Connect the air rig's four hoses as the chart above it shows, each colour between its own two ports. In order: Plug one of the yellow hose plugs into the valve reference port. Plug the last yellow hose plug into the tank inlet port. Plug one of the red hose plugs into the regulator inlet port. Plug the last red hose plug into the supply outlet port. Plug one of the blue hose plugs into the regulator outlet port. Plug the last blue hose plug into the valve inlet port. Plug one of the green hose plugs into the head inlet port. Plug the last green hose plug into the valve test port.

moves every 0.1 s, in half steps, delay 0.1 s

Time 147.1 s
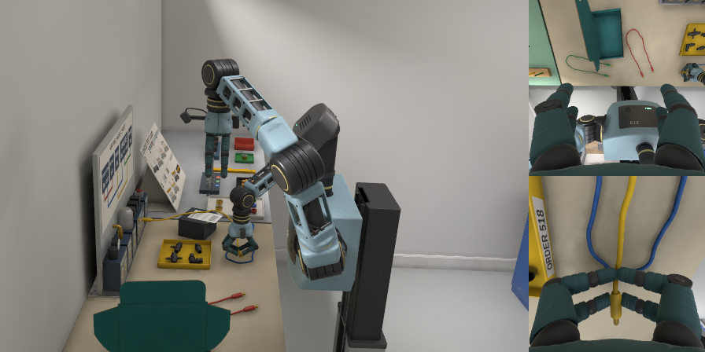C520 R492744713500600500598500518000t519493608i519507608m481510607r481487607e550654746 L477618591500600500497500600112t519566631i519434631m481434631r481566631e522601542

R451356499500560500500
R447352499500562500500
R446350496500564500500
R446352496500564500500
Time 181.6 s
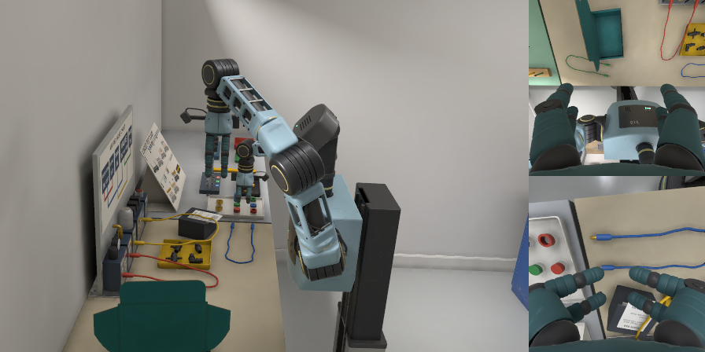C520 R494724777500600500496500400027t519478609i519521609m481521609r481479609e561654744 L477618591500600500497500600112t519566631i519434631m481434631r481566631e522602542

hold
hold
B504498500
B513491500
B522484500
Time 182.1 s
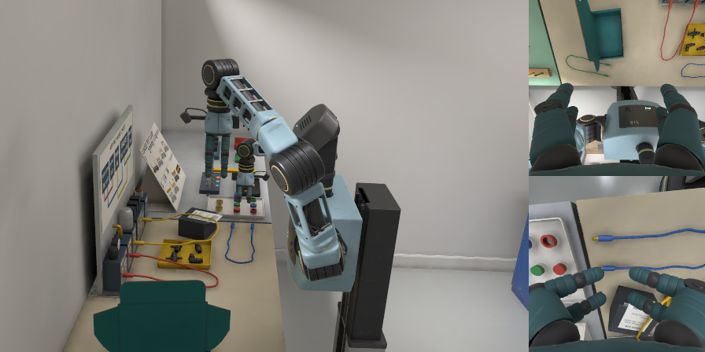C520 R494724778500600500496500400027t519478609i519521609m481521609r481479609e561654744 L477618591500600500497500600112t519566631i519434631m481434631r481566631e522602543

B524482500
B518487499
hold
hold
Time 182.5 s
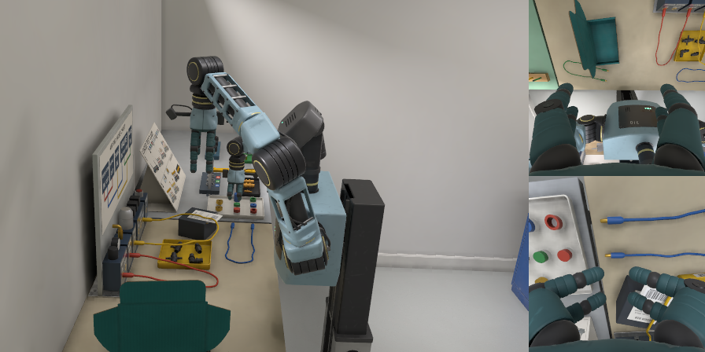C520 R483725785501600500496500400027t519478609i519521609m481521609r481479609e552654750 L466619599500600500497500600112t519566631i519434631m481434631r481566631e513602549

hold
hold
R495504503500500500500
hold
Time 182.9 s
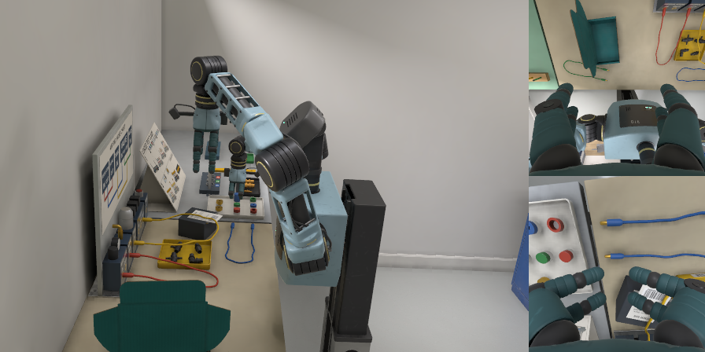C520 R486723783499600501496500400027t519478609i519521609m481521609r481479609e552654750 L470618596499600501497499600112t519566631i519434631m481434631r481566631e513602548

hold
hold
hold
hold
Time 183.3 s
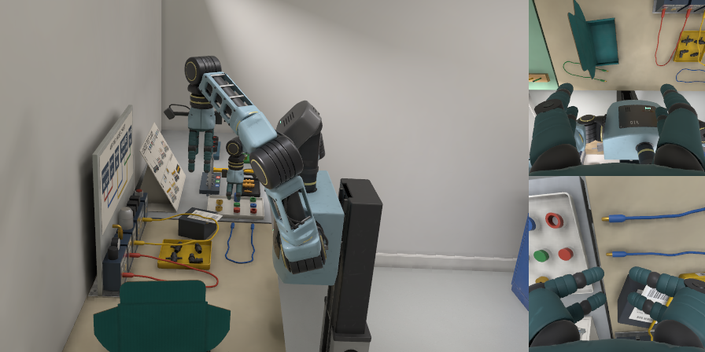C520 R484724785500600500496500400027t519478609i519521609m481521609r481479609e552654750 L467618599500600500497500600112t519566631i519434631m481434631r481566631e512602549

hold
hold
R500514500501500504500
R500524498500500510500
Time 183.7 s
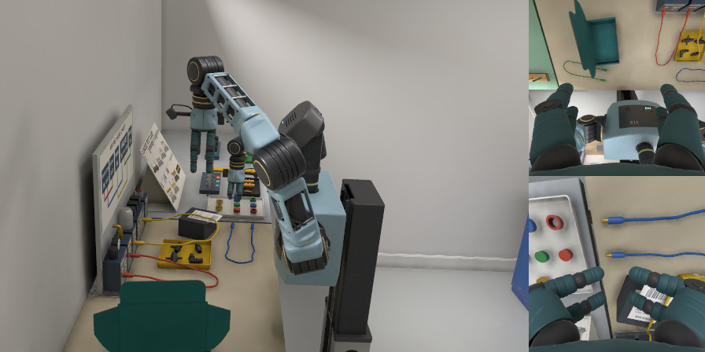C520 R485724784500600500496500400027t519478609i519521609m481521609r481479609e552654750 L468618598500600500497500600112t519566631i519434631m481434631r481566631e513602549

R503538495501500515500
R503546495500500516500
R503546497
R502538498500500508500
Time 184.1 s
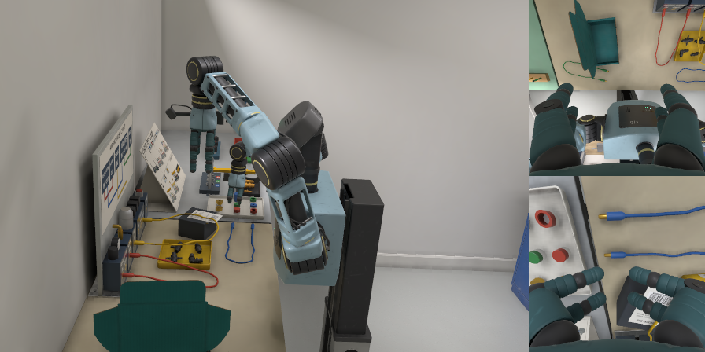C520 R485729784493600500496500400027t519478609i519521609m481521609r481479609e554654749 L468618598500600500497500600112t519566631i519434631m481434631r481566631e513602549

R502524500
R500510498
hold
hold
